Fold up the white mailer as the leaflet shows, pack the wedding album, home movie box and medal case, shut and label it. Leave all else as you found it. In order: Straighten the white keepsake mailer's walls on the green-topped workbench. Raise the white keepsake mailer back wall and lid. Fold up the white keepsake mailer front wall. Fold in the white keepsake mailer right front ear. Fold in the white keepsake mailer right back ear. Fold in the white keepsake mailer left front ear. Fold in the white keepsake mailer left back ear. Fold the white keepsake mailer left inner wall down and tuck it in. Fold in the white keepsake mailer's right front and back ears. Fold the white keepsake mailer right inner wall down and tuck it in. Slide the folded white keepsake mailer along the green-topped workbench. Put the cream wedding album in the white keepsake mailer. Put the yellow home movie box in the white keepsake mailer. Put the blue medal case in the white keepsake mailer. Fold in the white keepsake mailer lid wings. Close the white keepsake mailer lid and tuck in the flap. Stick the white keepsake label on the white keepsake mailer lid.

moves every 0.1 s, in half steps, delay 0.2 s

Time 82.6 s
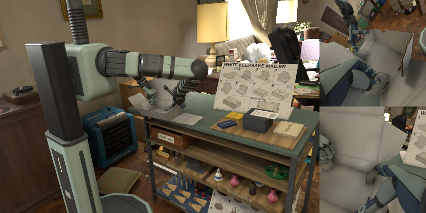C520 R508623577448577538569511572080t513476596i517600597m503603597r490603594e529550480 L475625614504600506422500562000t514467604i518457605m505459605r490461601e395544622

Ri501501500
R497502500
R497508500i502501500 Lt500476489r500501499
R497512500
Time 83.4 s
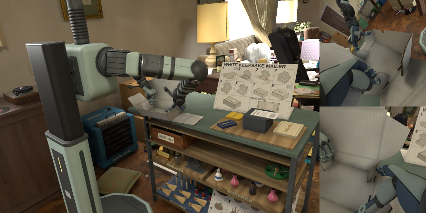C520 R508625577448577537569512572080t513476596i517602596m503603597r490603594e529551481 L475625614504600506421500562000t514468604i518457605m505459605r490461601e394544622

hold
hold
R499504501
R500508500
R500510500
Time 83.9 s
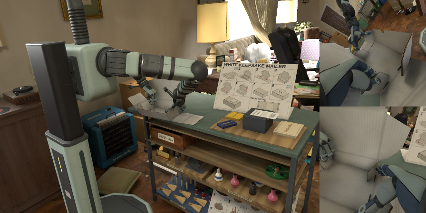C520 R508626577448577537569512572080t513476596i518603596m503603597r490603594e529551481 L475625614504600506421500562000t514468604i518457605m505459605r490461601e394544622

R500510500
hold
R497502500 Lt501475488r499500500
Ri500499500
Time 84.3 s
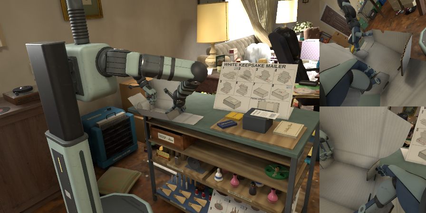C520 R508627577448577537569512572080t513476596i518602596m503603597r490603594e529552482 L475625614504600506421500562000t514468604i518457605m505459605r490461601e394544622

hold
R500496500
R501486501507500507500i500499501
R505476506513498515500
